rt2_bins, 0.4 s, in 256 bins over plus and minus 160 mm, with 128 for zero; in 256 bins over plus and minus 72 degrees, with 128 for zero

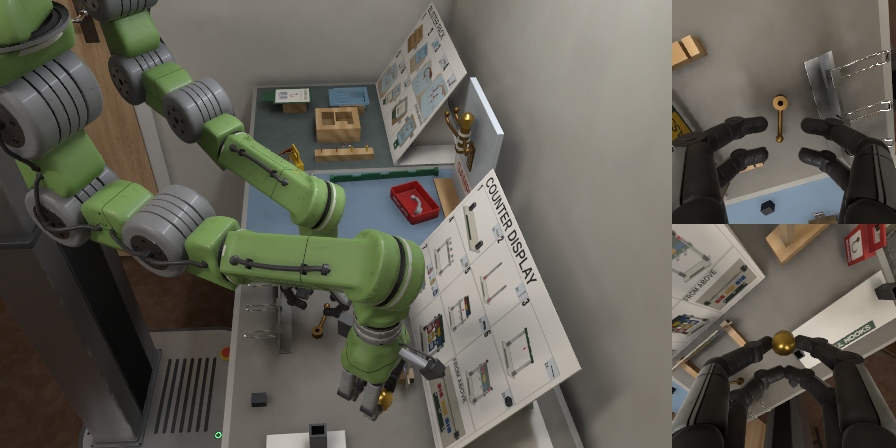R 493 -421 189, 0 0 -100, -57 -82 0, 21, tips 18 -18 146, 18 19 146, -18 6 142, -18 -6 142. L 422 -166 61, -1 0 -100, -93 36 1, 32, tips 18 24 130, 18 -24 131, -18 -24 130, -18 24 131. Base. Camera 423 -817 887, 3 72 -69, 100 -5 0

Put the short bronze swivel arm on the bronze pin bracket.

0 128 128 128 128 128 128 243 128 128 128 128 128 128 128 128 128 128 128 128 126 123 118 128 128 127 190 128 128 128 128 128 128 128 128 128 128 128 128 128 128 128
